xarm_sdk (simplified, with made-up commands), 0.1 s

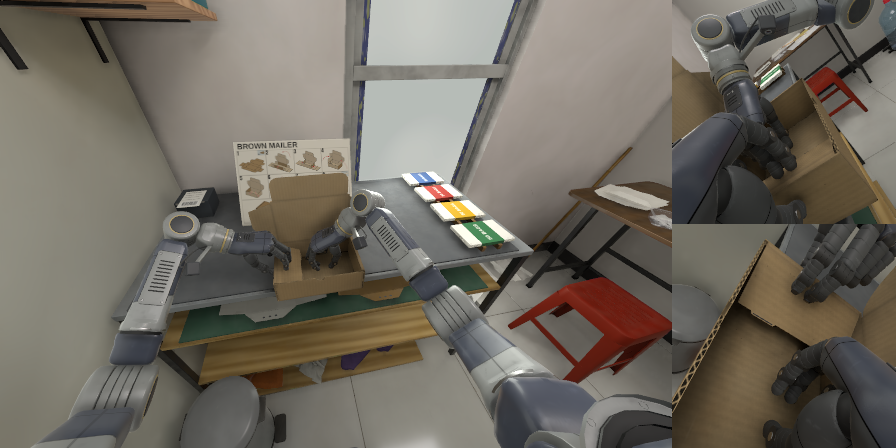R 571 -25 842, 1 0 -100, 8 100 0, 24, tips 16 29 123, 24 67 124, 6 68 124, -10 41 65, -22 39 59. L 533 102 892, 3 -39 -92, -8 92 -39, 27, tips 15 -26 125, 23 -68 125, 6 -69 125, -10 -40 66, -22 -39 60. Base. Camera 117 -8 1354, 78 -9 -62, -11 -99 0
right.set_servo_cartesian([571.4, -25.4, 842.5, -179.8, 0.4, 175.2])
right.set_gripper_position(210)
right.move_thumb(15.8, 28.8, 123.1)
right.move_index(23.6, 67.2, 124.3)
right.move_middle(5.8, 67.8, 124.5)
right.move_ring(-9.5, 40.7, 64.7)
right.move_little(-21.7, 39.5, 58.9)
left.set_servo_cartesian([532.7, 101.7, 891.7, -157.0, -0.5, -175.2])
left.set_gripper_position(242)
left.move_thumb(15.0, -25.8, 124.5)
left.move_index(23.4, -67.7, 125.4)
left.move_middle(6.1, -68.6, 125.1)
left.move_ring(-10.1, -40.4, 65.8)
left.move_little(-21.7, -38.8, 59.8)
base.move(0.0, 0.0, 0.0)

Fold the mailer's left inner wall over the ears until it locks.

right.set_servo_cartesian([570.7, -28.3, 831.7, -178.9, 0.1, 175.3])
right.set_gripper_position(260)
right.move_thumb(14.7, 25.7, 123.9)
right.move_index(24.1, 69.5, 125.3)
right.move_middle(5.8, 69.5, 125.3)
right.move_ring(-9.5, 40.7, 64.8)
right.move_little(-21.5, 39.5, 59.1)
left.set_servo_cartesian([533.8, 100.1, 880.7, -166.7, -0.7, -175.1])
left.set_gripper_position(223)
left.move_thumb(14.9, -25.9, 124.5)
left.move_index(23.4, -67.9, 125.4)
left.move_middle(6.0, -65.4, 125.2)
left.move_ring(-10.5, -40.5, 65.9)
left.move_little(-21.4, -38.9, 59.8)
base.move(-0.1, 0.1, 0.0)
